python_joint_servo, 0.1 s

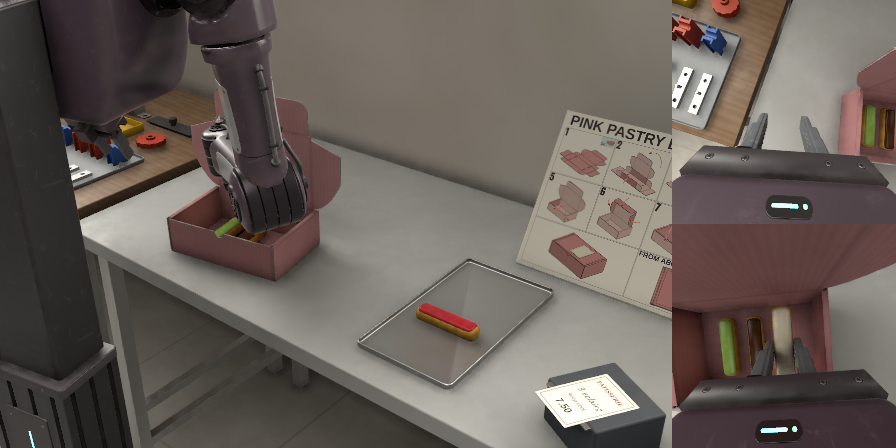R joints 1 9 -47 91 26 -69 25, 427 -33 86, 35 -2 -94, -5 -100 0, 27. L joints -19 -10 27 115 -31 -64 4, 418 315 164, 49 0 -87, 1 -100 0, 46. Torso joints 931. Base. Camera -761 -818 836, 77 41 -48, 46 -89 -2
right.servo_j([0.012, 0.164, -0.821, 1.583, 0.452, -1.205, 0.443])
right.gripper.move(0.027)
left.servo_j([-0.337, -0.180, 0.469, 2.013, -0.546, -1.114, 0.061])
left.gripper.move(0.046)
torso.move(0.931)
base.move(0.000, 0.000, 0.000)

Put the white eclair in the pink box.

right.servo_j([-0.002, 0.125, -0.791, 1.468, 0.412, -1.101, 0.456])
right.gripper.move(0.026)
